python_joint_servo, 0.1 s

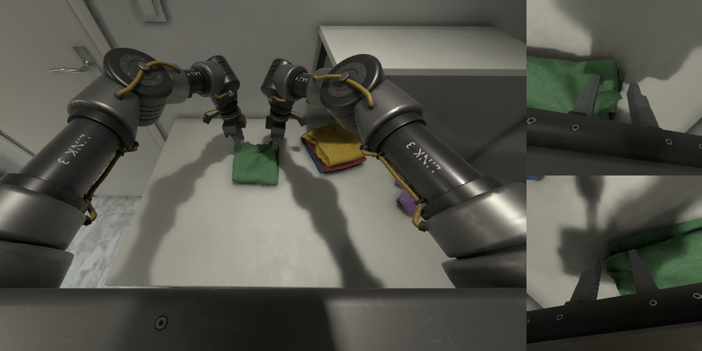R joints 94 -11 -134 39 -57 37 66, 668 -48 37, 2 6 -100, -100 9 -1, 38. L joints 95 -1 -129 45 -54 36 52, 673 92 37, -1 -17 -99, 100 -9 0, 38. Torso joints 668. Base. Head 0 54. Camera 123 0 574, 58 0 -81, 0 -100 0
right.servo_j([1.645, -0.188, -2.332, 0.688, -0.996, 0.641, 1.148])
right.gripper.move(0.038)
left.servo_j([1.651, -0.020, -2.255, 0.792, -0.940, 0.634, 0.905])
left.gripper.move(0.038)
torso.move(0.668)
base.move(0.000, 0.000, 0.000)
head.move(0.000, 0.951)

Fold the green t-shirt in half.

right.servo_j([1.637, -0.141, -2.228, 0.771, -1.003, 0.426, 1.149])
left.servo_j([1.646, 0.013, -2.214, 0.844, -0.897, 0.519, 0.918])
torso.move(0.673)
head.move(-0.001, 0.949)
